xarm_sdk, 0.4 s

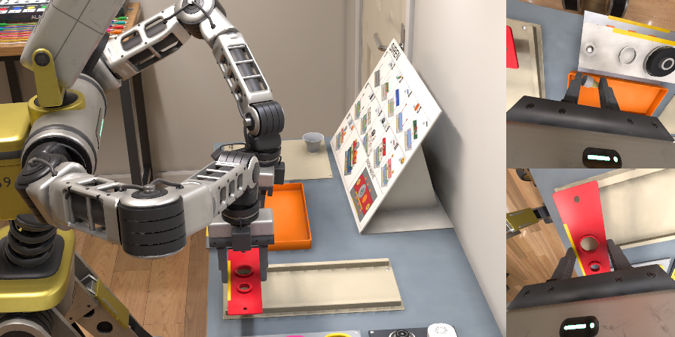R 353 -206 60, 0 0 -100, 100 -6 0, 57. L 396 -2 58, -11 1 -99, 10 99 0, 31. Base. Camera 306 -1413 912, 5 88 -47, 100 -8 -5
right.set_servo_cartesian([353.1, -205.6, 59.5, -180.0, 0.0, 86.5])
right.set_gripper_position(441)
left.set_servo_cartesian([396.4, -2.0, 57.8, -179.9, -6.2, 174.0])
left.set_gripper_position(241)
base.move(0.0, 0.0, 0.0)

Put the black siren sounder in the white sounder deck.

right.set_servo_cartesian([353.1, -205.6, 59.7, -180.0, 0.1, 86.5])
right.set_gripper_position(385)
left.set_servo_cartesian([400.5, -2.5, 67.8, -179.9, -6.2, 174.0])
left.set_gripper_position(200)
base.move(-0.1, 0.0, 0.0)
